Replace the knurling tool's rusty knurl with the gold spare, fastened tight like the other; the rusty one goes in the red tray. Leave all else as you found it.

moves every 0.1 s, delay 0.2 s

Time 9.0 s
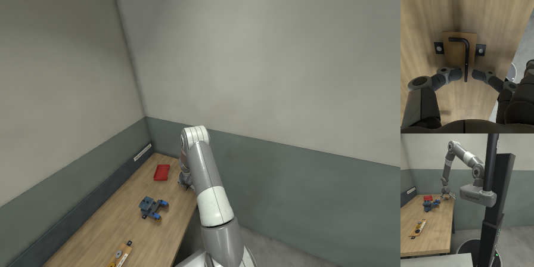C534 R475730403500600500593500464017t500478658i530625657m500519660r470625657e495578353

Rt500503500m500495500
Rt500503500m500495500
Rt500504500m500495500
Rt500504500m500495500
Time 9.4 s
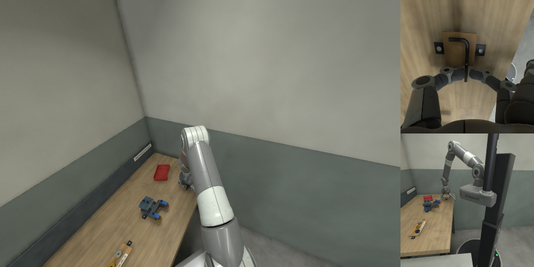C534 R475730403500600500593500464006t500484658i530625657m500513660r470625657e495578353

Rt500504500
Rt500501498i500499501m500496497r500499501
Rt500502497i500496504m500495496r500496504
Rt500503497i500494505m500493496r500494505
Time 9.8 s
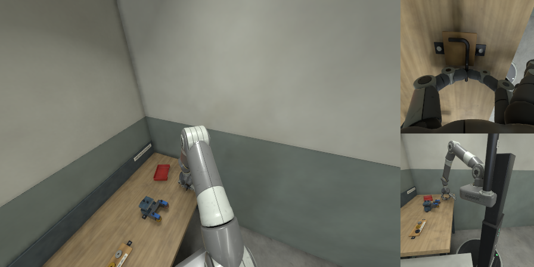C534 R475730403500600500593500464000t500487659i530625657m500509661r470625657e494578353

R500498500i500494505r500494505
R500495500t500504499i500497502r500497502
R500491500i500496503m500493497r500496503
R500486500t500505498i500495504m500493496r500495504e506490496
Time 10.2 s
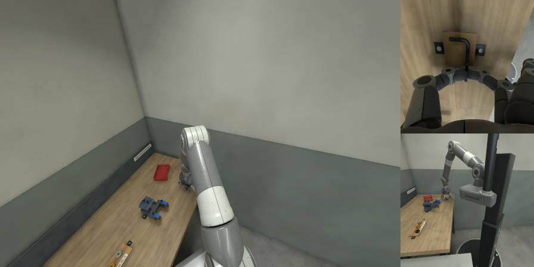C534 R475730403500600500593500464000t500487658i530619662m500508660r470619662e495578353

R500482500t500505497i500494504m500492495r500494504
R501480499t500506497i500495504m500491495r500495504
R499476499499503501500
R496471498498507504500t500507496i500496502m500489494r500496502
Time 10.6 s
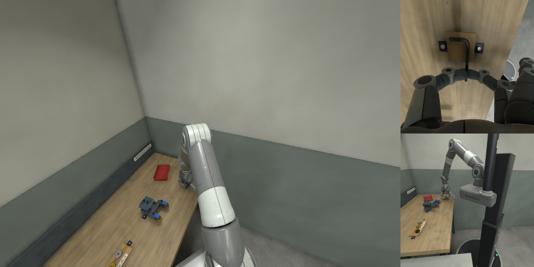C534 R475723403500600500593500464000t500487658i530613666m500508660r470613666e496572350

R493472496497514509500
R490479493495522513500t500508496i500498501m500488493r500498501
R488485493493526515500t500508495i500497502m500487492r500497502
R486488492491527516500
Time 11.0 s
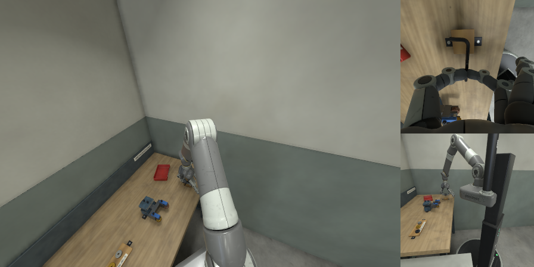C534 R473712402490600498586507449000t500487658i530609669m500508661r470609669e504565347

R486488492490528516500t500509495i500496503m500485491r500496503e534499502
R487488492488528516500t500509494i500496502m500485490r500496502
R487488491486526516500
R486489491484525516500t500510494i500496502m500483489r500496502
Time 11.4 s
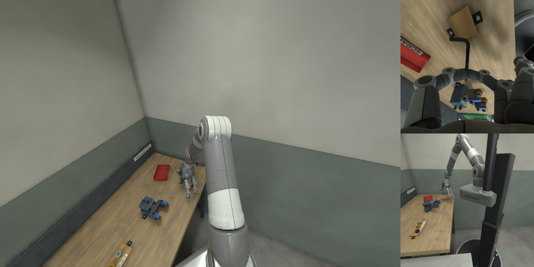C534 R466705398466594494555514417000t500487658i530606671m500508661r470606671e517563347

R485489492483525515500
R486489492481524515500t500511493i500496502m500482488r500496502
R486489491480522515500e525511506
R486489492479521515500t500512493i500496502m500481487r500496502e524513507
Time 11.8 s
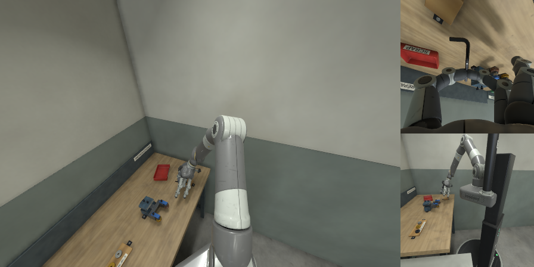C534 R461701395446584491521503402000t500487658i530602673m500508661r470602673e525564348

R486489492477520515500t500512492i500496502m500480486r500496502e520514507
R485489491475519514500e517516508
R485489491475517514500
R486489492474515514500i500498501r500498501
